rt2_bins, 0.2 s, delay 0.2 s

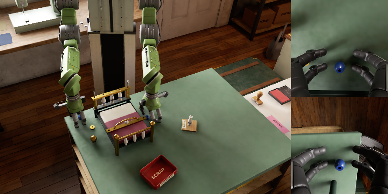R 470 -154 4, 0 0 -100, -90 -43 0, 55, tips 18 -36 136, 18 35 136, -18 35 136, -18 -35 136. L 458 200 4, 0 0 -100, 90 43 0, 55, tips 18 36 136, 18 -35 136, -18 -35 136, -18 36 136. Base. Camera 1485 98 1117, -72 5 -69, 4 100 3

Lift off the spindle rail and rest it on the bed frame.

0 128 128 157 128 128 128 140 128 128 128 128 127 128 128 126 128 128 129 128 127 128 163 128 128 128 141 128 128 128 128 129 128 128 129 128 128 127 128 128 128 128
